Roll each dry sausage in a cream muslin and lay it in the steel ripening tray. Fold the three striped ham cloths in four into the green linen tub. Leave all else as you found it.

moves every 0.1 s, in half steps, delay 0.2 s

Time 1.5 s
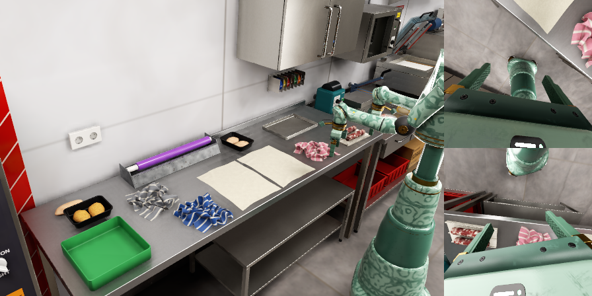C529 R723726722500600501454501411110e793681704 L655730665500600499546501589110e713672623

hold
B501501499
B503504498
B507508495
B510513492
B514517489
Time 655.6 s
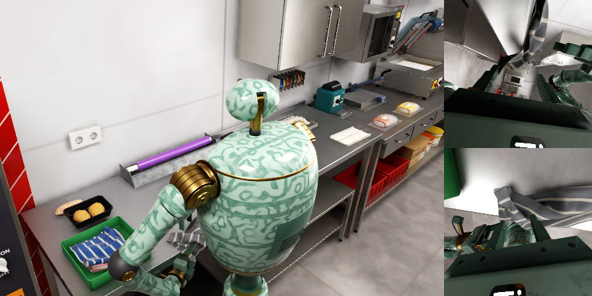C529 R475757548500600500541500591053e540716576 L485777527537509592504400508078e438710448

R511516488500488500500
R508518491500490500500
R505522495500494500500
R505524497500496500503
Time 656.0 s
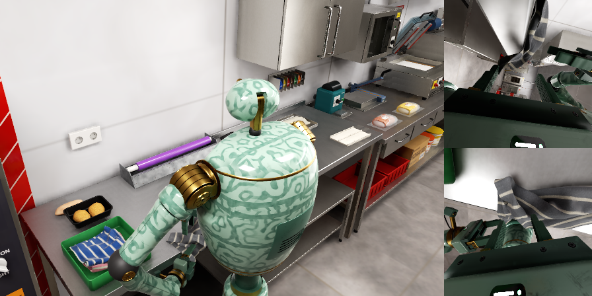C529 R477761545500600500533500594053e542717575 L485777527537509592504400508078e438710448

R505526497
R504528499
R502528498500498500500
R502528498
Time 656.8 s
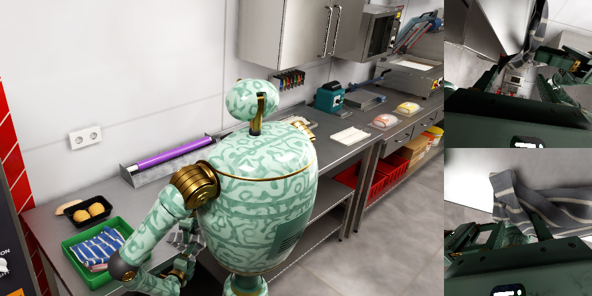C529 R478772544500600500530500596056e544719573 L485777527537509592504400508078e438710448

hold
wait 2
R500502500
R500504500500500500490
R500504498
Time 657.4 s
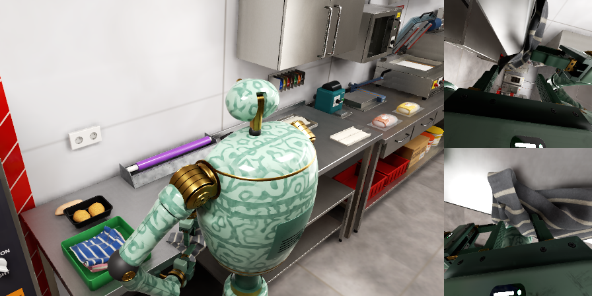C529 R478773544499600500530500596056e545719573 L485777527537509592504400508078e438710448

R501502496500500500491
R499500494
R499498496500500500490
R499498496500500500491
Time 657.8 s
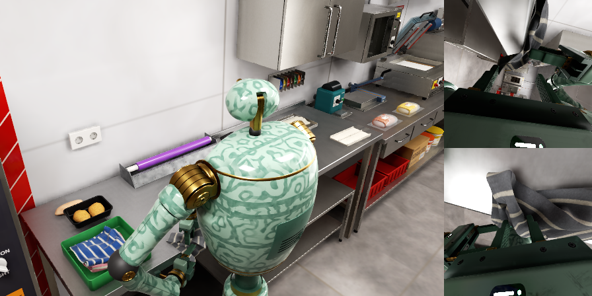C529 R478774544499600500529500596037e545720573 L485777527537509592504400508078e438710448

R499500496500500500490
R499500496500500500490
R499500496500500500490
R499498496500500500494
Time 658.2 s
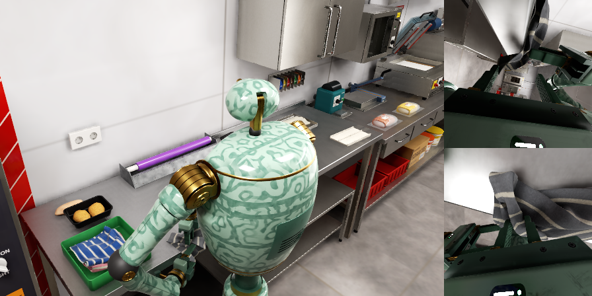C529 R478774543500600500530500596028e544720572 L485777527537509592504400508078e438710448

R499498496500500500491
R499500496500500500494
R499500494
hold
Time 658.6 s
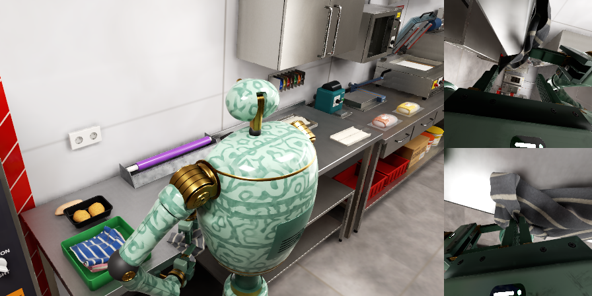C529 R478774542500600500530500596008e544719572 L485777527537509592504400508078e438710448

hold
hold
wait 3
R500492500497504504500e509506496
R500484498495510505500e515508499
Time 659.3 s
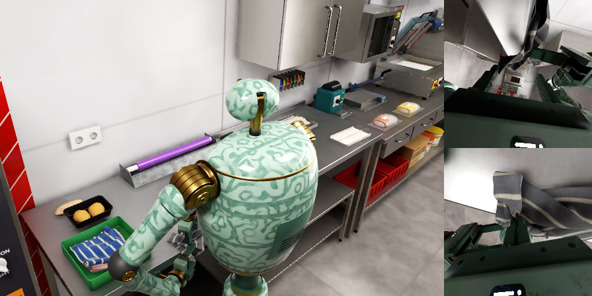C529 R478774541500600500530500596004e543719571 L485777527537509592504400508078e438710448

R501482496492514507500
R500484498492516509500
R500488498490518508500
R501494496488518508500
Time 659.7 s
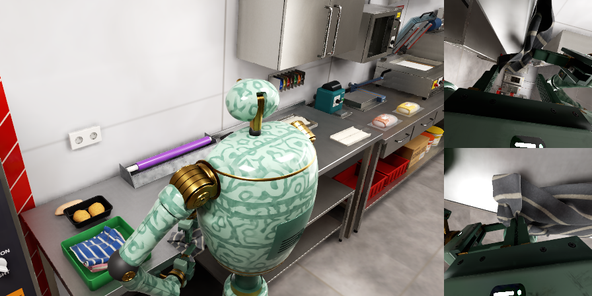C529 R478771541496600497535504594004e546721571 L485777527537509592504400508078e438710448

R501498494489518506500
R501500494489520506500
R499498496489522506500
R499498496487520505500
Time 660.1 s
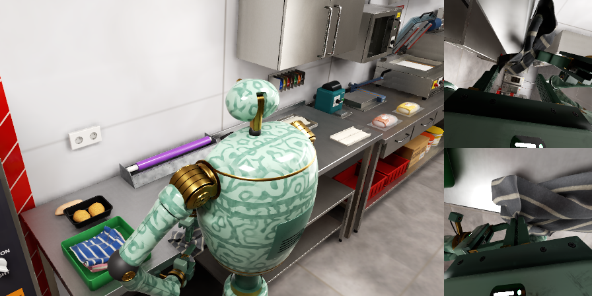C529 R478770540490599490546513588003e550722572 L485777527537509592504400508078e438710448

R499498494487520505500
R499498494489520506500
R499500494489520506500
R499500494489518506500
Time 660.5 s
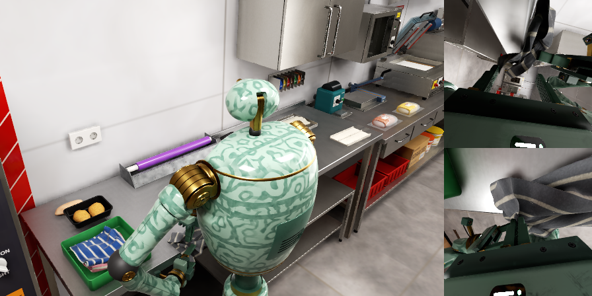C529 R477770539484597483558523578003e554724572 L485777527537509592504400508078e438710448

R499500496489518506500
R499500494491518506500
R499500494491516506500
R499500496491514504500
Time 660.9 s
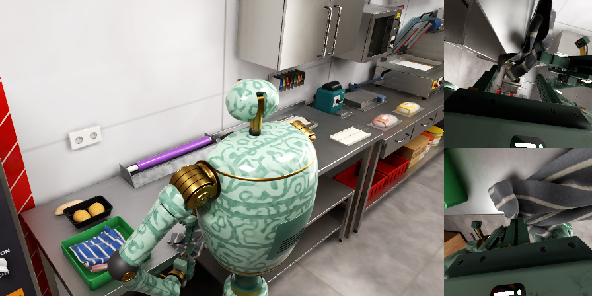C529 R477770538478595478567532567003e558725571 L485777527537509592504400508078e438710448

hold
hold
hold
hold
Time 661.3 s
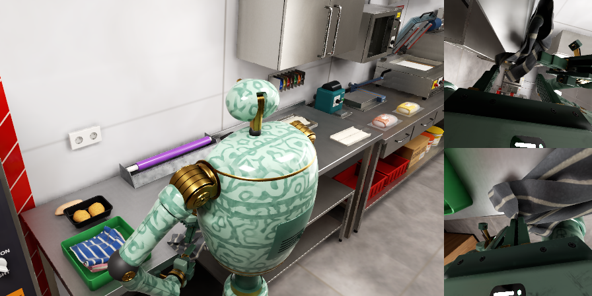C529 R477770537473593475572537559003e561726570 L485777527537509592504400508078e438710448

hold
L498504500502500500510
L498508500502500500520
L498508500500500500500
L498506502
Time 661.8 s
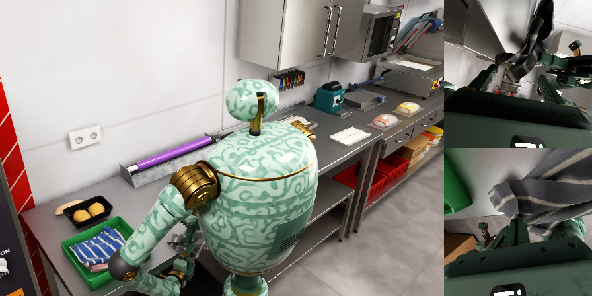C529 R477770537473593475572537559003e561726570 L484778527537509592504400508098e438710448

L497504504
L499504506
L500502510
L499500512
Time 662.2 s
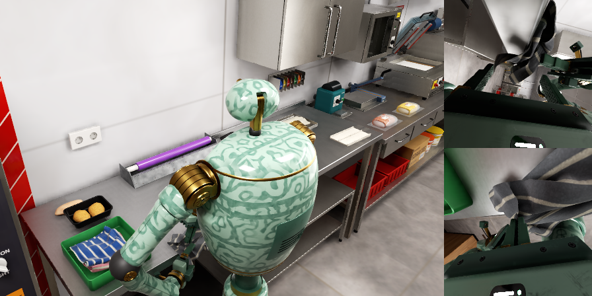C529 R477770537473593475572537559003e561726570 L484779528537509592504400508098e439711449

L501500515
L501500513
L500498508
hold
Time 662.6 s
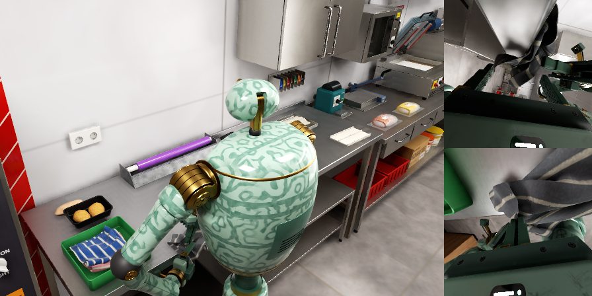C529 R477770537473593475572537559003e561726570 L484779530537509592504400508098e439712451

hold
hold
R504502501 L507500506500500500496
R505504503 L510498510500500500482
R507504506 L510496510
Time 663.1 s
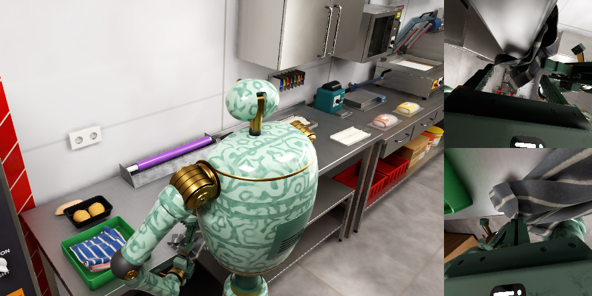C529 R477770537473593475572537559003e561726570 L484779531537509592504400508098e439712451

R507504506 L505494503
R505502503
hold
L502500500
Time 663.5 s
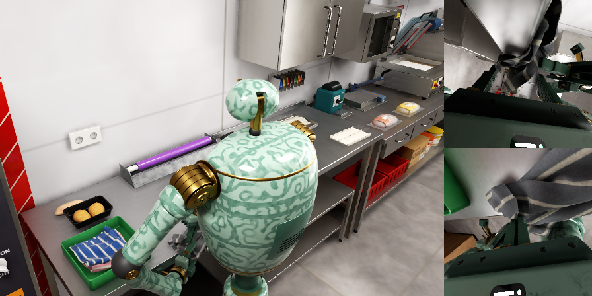C529 R478771538472593475572537559003e562726571 L486778533537509592504400508080e439713452

L502500500500500500485
hold
hold
hold
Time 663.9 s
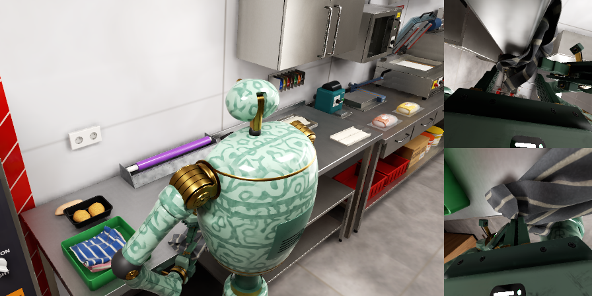C529 R478771538472593475572537559003e563726571 L486778533537509592504400508065e439713451

L500500500500500500485
hold
L500500500500500500490
L500500500500500500490
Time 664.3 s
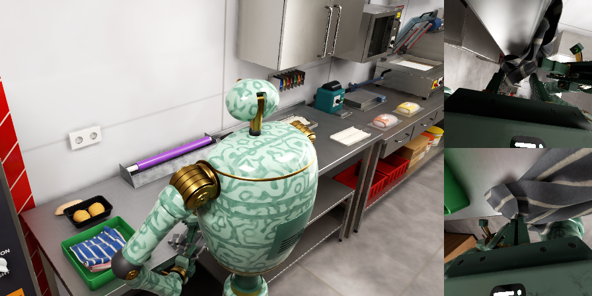C529 R478771538473593475572537559003e563726571 L486778533537509592504400508050e439713451

L500500500500500500494
hold
hold
hold
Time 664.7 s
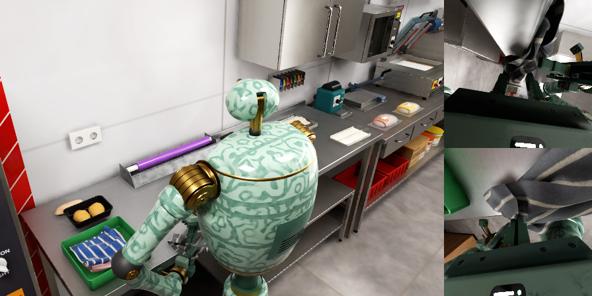C529 R478771538472593475572537559003e563726571 L486779533537509592504400508035e440713452

L500498500500500500490
hold
L500500500500500500497
hold
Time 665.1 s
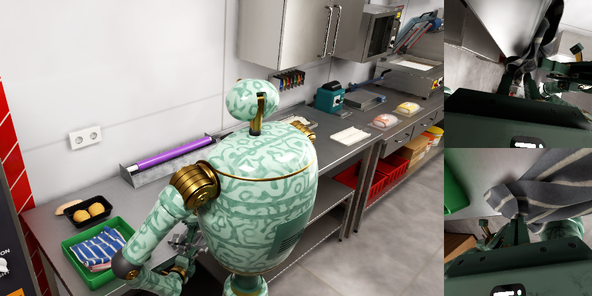C529 R478771538472593475572537559003e563726571 L486778533537509592504400508025e439713452

hold
L502500500500500500490
hold
L500500500500500500494
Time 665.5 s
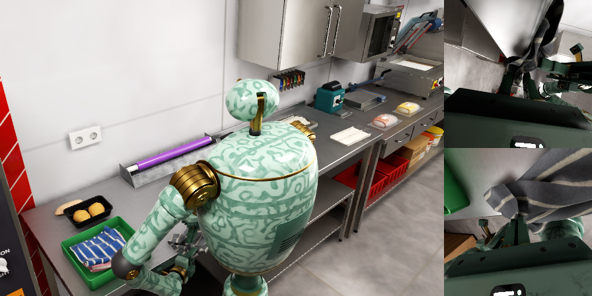C529 R478771538473593475572537559003e563726571 L486778533537509592504400508012e439713452

L500498498500500500494
L500500498
hold
hold
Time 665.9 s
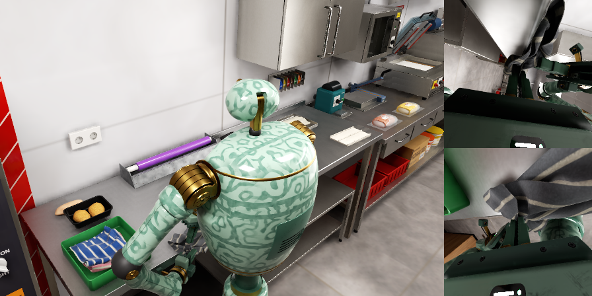C529 R478771538473593475572537559003e563726571 L486778533537508592504400508004e440713452

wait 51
R502494500 L502494498
R502488500 L502490498
R502486498 L502488498
R500486498 L500488498
R500486498e501502494 L501488496
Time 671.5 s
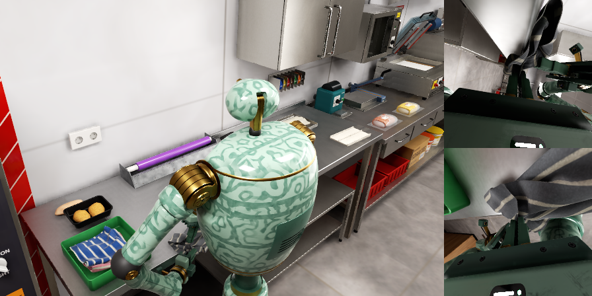C529 R479770538473593475572537559003e563726571 L486777533537508592504400508004e439712451

R500486498 L503488496
R502486498 L503488496
R502486498 L502488498
hold
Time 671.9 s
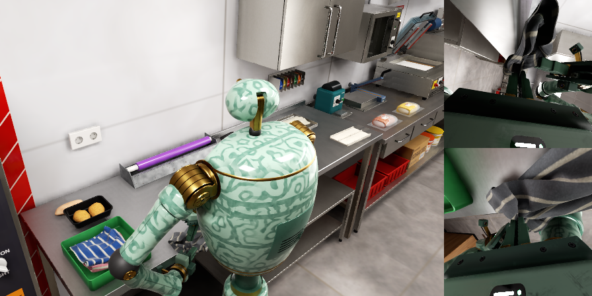C529 R479767538473593475572537559003e563726571 L486775532537508592504400508004e438711449

hold
hold
hold
R500498500500500500513
hold
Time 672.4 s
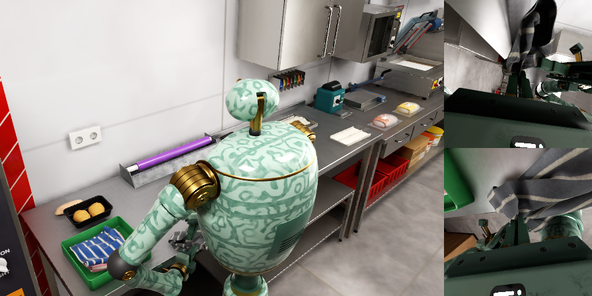C529 R479766538473593475572537559003e563726571 L486773532537508592504400508004e437710449

hold
hold
hold
hold
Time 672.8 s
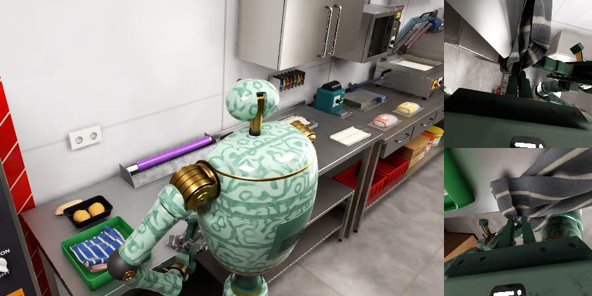C529 R479766538473593475572537559016e562726571 L486774532537509592504400508004e438710449

hold
hold
hold
R502498500500500500503
R503490505502500498500
